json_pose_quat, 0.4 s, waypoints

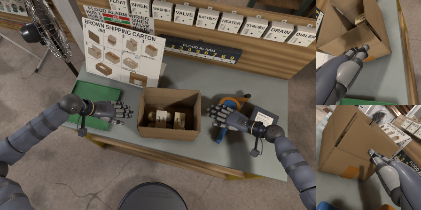R 520 -311 94, 19 32 -93, 46 81 37, 27, tips 55 104 74, 26 141 100, 4 151 106, -17 144 98, -40 123 85. L 497 201 146, -4 13 -99, -31 94 13, 30, tips 56 -103 75, 26 -143 97, 5 -153 102, -18 -144 98, -40 -121 87. Base. Camera 242 -37 992, 37 3 -93, 5 -100 -1
{"right": {"position": [0.520, -0.311, 0.094], "rotation": [0.050, 0.251, 0.949, 0.184], "gripper": 0.027, "thumb": [0.055, 0.104, 0.074], "index": [0.026, 0.141, 0.100], "middle": [0.004, 0.151, 0.106], "ring": [-0.017, 0.144, 0.098], "little": [-0.040, 0.123, 0.085]}, "left": {"position": [0.497, 0.201, 0.146], "rotation": [0.011, 0.158, -0.985, -0.067], "gripper": 0.030, "thumb": [0.056, -0.103, 0.075], "index": [0.026, -0.143, 0.097], "middle": [0.005, -0.153, 0.102], "ring": [-0.018, -0.144, 0.098], "little": [-0.040, -0.121, 0.087]}, "base": [0.000, 0.000, 0.000]}

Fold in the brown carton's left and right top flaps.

{"right": {"position": [0.528, -0.271, 0.094], "rotation": [0.040, 0.199, 0.961, 0.186], "thumb": [0.055, 0.103, 0.075], "index": [0.027, 0.144, 0.096], "middle": [0.004, 0.154, 0.101]}, "left": {"position": [0.509, 0.162, 0.146], "rotation": [0.007, 0.103, -0.992, -0.074], "middle": [0.005, -0.154, 0.102], "ring": [-0.018, -0.145, 0.097], "little": [-0.040, -0.123, 0.085]}, "base": [0.000, 0.000, 0.001]}
